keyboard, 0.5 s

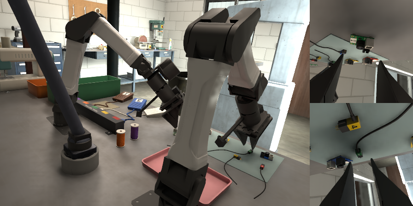R 342 331 636, 50 79 36, -59 1 81, 30. L 102 321 764, 69 72 -7, 13 -4 99, 56. Camera 367, 2 31 95, 100 -8 0

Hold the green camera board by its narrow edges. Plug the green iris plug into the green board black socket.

R> d7 f22 w2 q1 l1 L> d5 f30 s4 k2
